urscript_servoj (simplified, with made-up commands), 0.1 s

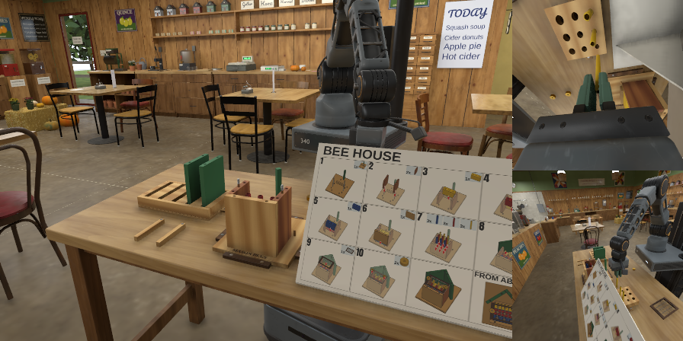R joints -36 34 104 0 43 -67, 429 273 191, 0 0 -100, 97 23 0, 9. Torso joints 578. Base. Camera 1210 562 468, -74 -59 -33, -62 78 -3
servoj([-0.6362, 0.5887, 1.8076, 0.0024, 0.7433, -1.1682])
rq_move(230)
set_torso([0.578])
set_base([0.000, 0.000, 0.0000])

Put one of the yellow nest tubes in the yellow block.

servoj([-0.5383, 0.5103, 1.8580, 0.0020, 0.7740, -1.2648])
rq_move(233)
set_base([0.000, 0.000, 0.0002])
